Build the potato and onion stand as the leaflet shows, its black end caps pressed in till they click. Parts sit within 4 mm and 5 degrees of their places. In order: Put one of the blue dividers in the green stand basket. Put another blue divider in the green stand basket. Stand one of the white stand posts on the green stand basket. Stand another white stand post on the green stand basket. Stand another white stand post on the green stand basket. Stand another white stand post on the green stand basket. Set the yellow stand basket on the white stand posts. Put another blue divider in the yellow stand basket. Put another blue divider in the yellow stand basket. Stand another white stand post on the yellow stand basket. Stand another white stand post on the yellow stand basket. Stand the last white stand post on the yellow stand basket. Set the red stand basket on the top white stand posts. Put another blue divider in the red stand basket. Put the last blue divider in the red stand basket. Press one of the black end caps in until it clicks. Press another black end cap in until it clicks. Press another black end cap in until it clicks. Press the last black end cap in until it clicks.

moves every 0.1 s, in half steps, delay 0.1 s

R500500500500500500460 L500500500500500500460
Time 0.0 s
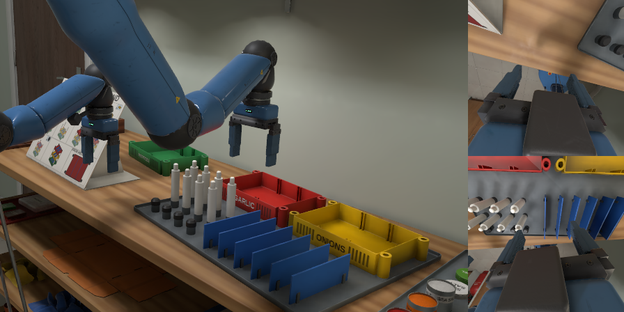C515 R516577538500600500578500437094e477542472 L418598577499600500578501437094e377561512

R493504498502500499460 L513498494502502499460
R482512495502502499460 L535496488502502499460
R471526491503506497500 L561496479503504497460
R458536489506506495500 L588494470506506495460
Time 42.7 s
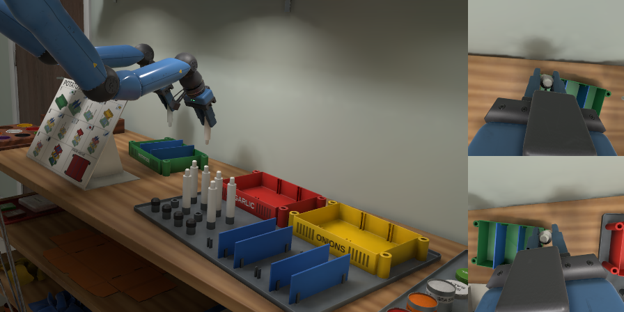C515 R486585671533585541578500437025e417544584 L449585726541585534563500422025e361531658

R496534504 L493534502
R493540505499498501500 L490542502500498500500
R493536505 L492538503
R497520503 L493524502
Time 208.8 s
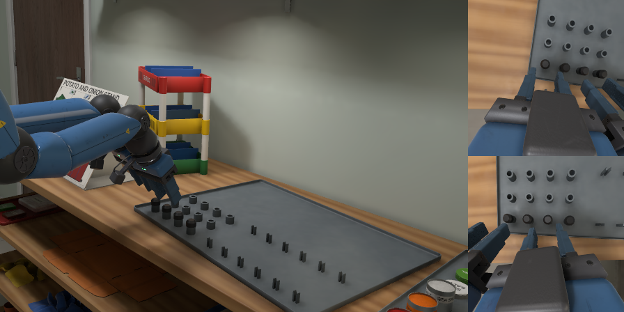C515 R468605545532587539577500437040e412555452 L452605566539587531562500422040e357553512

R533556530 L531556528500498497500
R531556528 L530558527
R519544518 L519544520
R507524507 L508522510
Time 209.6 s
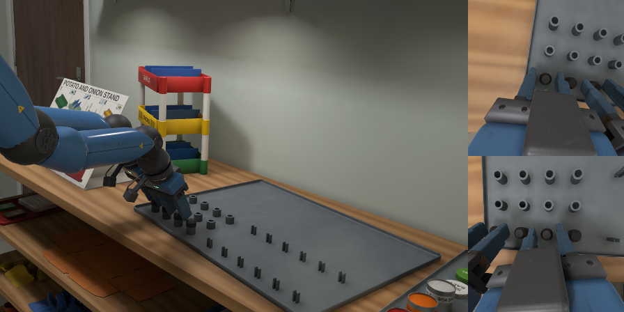C515 R474617550532587539577500437040e417549460 L457617571539586532563500422040e366546517

R501500501
hold
hold
hold
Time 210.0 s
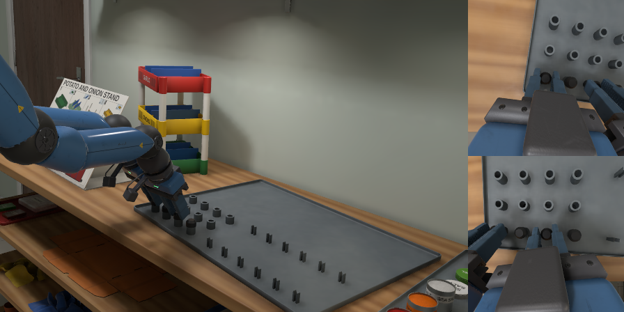C515 R474617550531587539577500437023e417549460 L458617571539586531563500422024e366546517

hold
hold
hold
R500490500 L500488500
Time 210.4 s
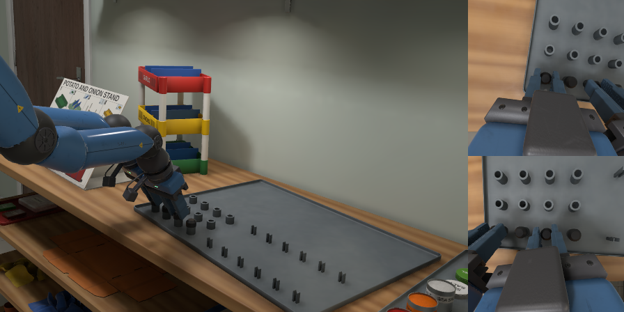C515 R474617550531587539577500437023e417549460 L457617571539586531563500422024e366546517

R500476500 L500476500
R499464499 L499464499
R499454499 L500454500
R503452497501500499500 L502452507501500499500
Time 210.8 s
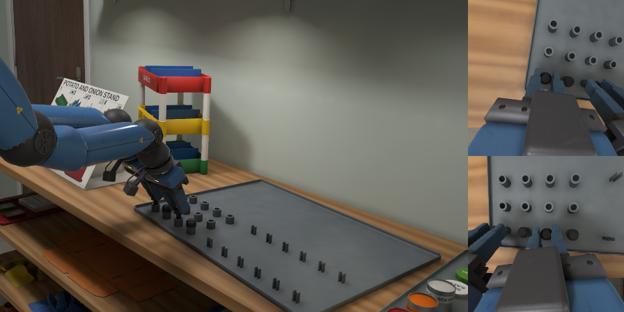C515 R474611550531587539577500437023e417550458 L457611571539586531563500422024e364547516

R508450497503500497500 L504450517503500497500
R515432495504500496500 L506432529504500496500
R520410493505500494500 L507410539505500494500
R521402489507500493500 L508400542505500494500
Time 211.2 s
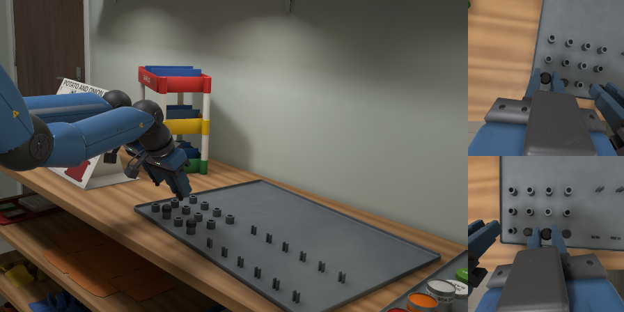C515 R477597549534585541577500437023e416551456 L458598576542584534563500422024e364547518

R521400489508500494500 L508396542507500493500
R519400491507500495500 L508396542507500493500
R519400491505500494500 L508400542505500494500
R522400490507500493500 L508400542505500494500
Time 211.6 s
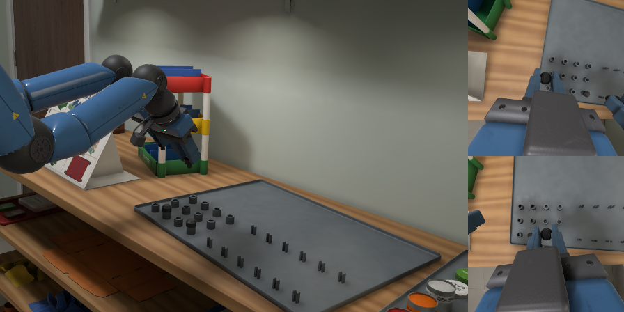C515 R481575547537581546578500437023e418550456 L460575586546580537563500422024e367542523

R522400490508500494500 L508398542505500491500
R521398492507500495500 L509398543505502491500
R519398491505500494500 L508398542507500493500
R519398491507502493500 L506398541507500493500
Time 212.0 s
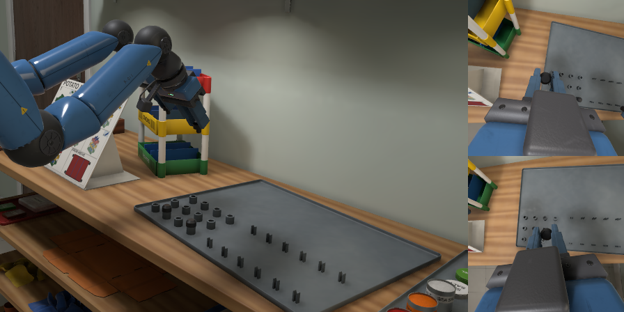C515 R486552545541576550578500437023e423547459 L462552595551576540562500422024e371535530

R519404491508502494500 L507402539505500494500
R515424492506500497500 L507424531504500496500
R511448494503500497500 L504448522504500496500
R507474498 L501474511
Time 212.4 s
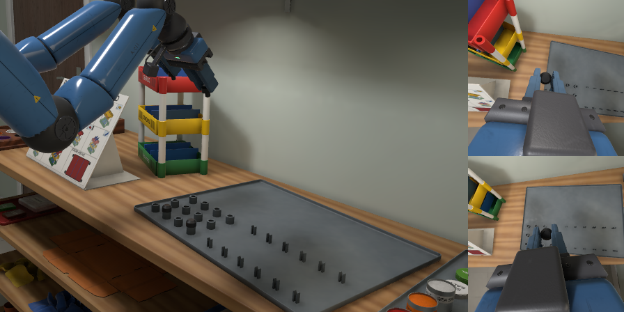C515 R489534543544572553577500436023e428542463 L463534603554572543563500422024e375527536

hold
hold
hold
R499498499 B501501500
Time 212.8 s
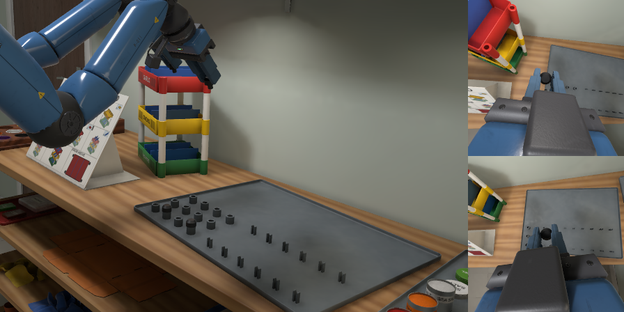C515 R490532543544572553577499436023e428542463 L463532604555572544563500422024e375527536

B503503500
B505507500
B508511500
B512514500
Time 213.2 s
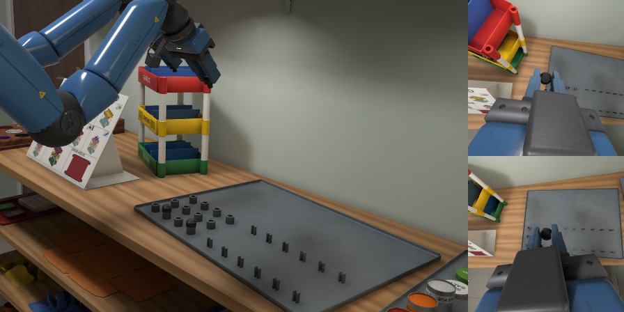C515 R490531546544572554577500436023e427542466 L463531607554571544563500422024e374527539

B514517500
B516520500
B519523500
B522526500
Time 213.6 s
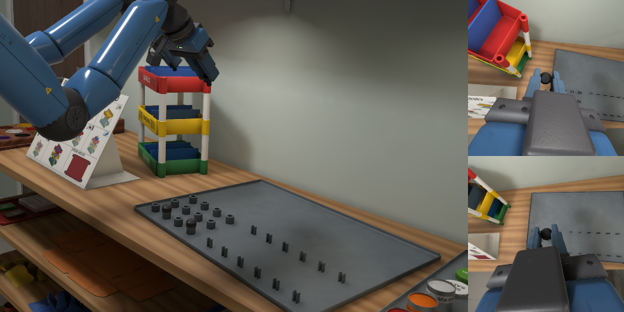C515 R489532558544572553577500436023e426542478 L462531618555572544563500422024e374527551

B523528500
B525530500
B526532500
B528534500
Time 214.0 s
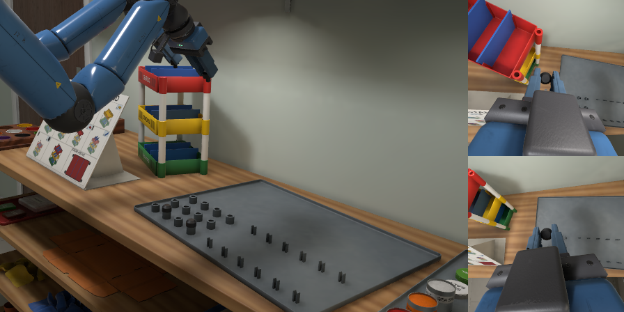C515 R487532575544572553577500436023e425542495 L461532636555572544563500422024e372527568

B529535500
B530536500
B530537500
L500498500 B530538499
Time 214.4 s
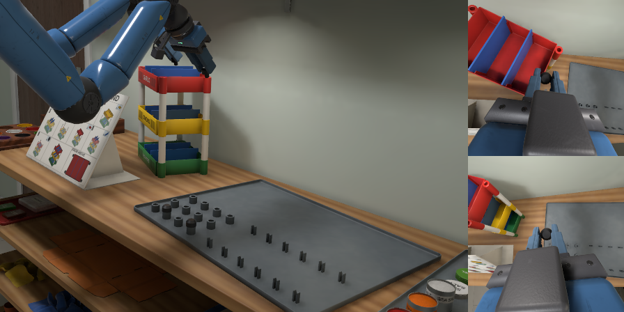C515 R485532596544572553577500436023e423542516 L459532656555572544563500422024e370527589

B530537499
B531537500
B530536500
B529535500
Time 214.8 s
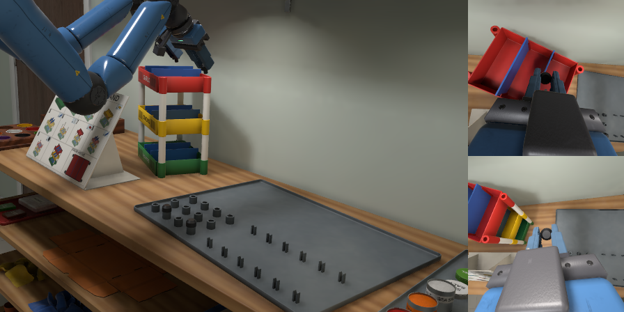C515 R483532617545572553577499436023e421542537 L457531678555572543562500422024e369527610

B527534500
B526532500
B525530500
B523528500
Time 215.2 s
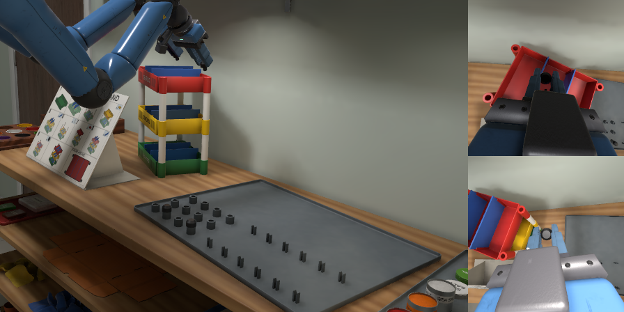C515 R482532635545572553577499436023e420542555 L455532696555572543562500422024e367527628

B520526500
B519523500
B517519500
B513516500
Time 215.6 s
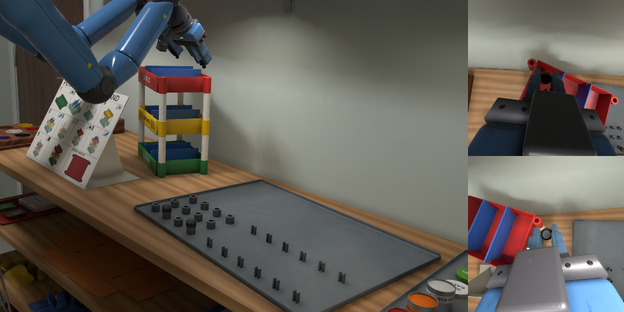C515 R481532649545572553577499436023e419542569 L454532710555572543562500422024e366527642

B510513500
B508510500
B506506500
B502503500
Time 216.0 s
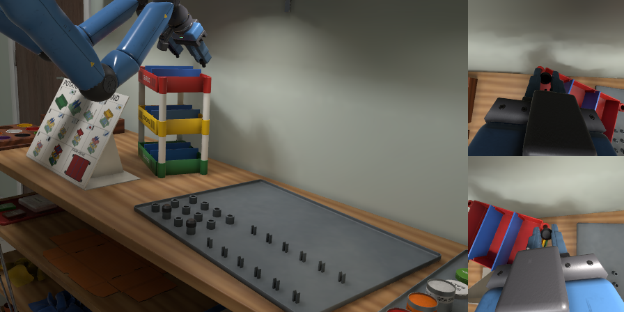C515 R480532655545572553577499436023e418542575 L454532716555572543562500422024e365527647

hold
hold
hold
hold
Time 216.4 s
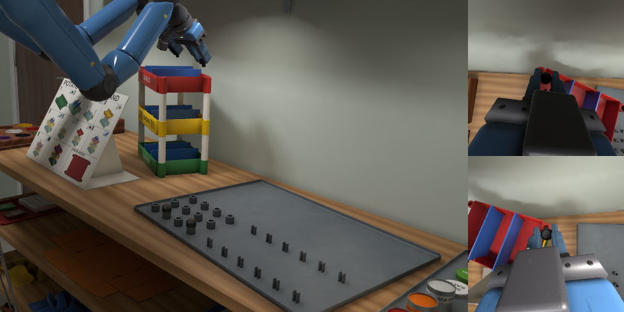C515 R480531654545572553577500436023e418542575 L454531715555572544562500422024e365527648

hold
R503508508496500504500 L503508508496500504500
R508516512489500509500 L508516512491500510500
R512524519481500515500 L514524521485500519500
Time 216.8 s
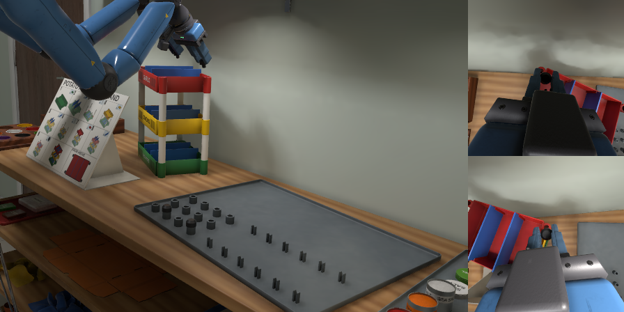C515 R481533656542575551577500436023e419540576 L454533717552575541562500422024e367524649

R515530525477500520500 L515532525481500524500
R514524521481500518500 L514526521484500521500
R509516514486500512500 L509518514488500513500
R503508506492500506500 L500506506493500507500
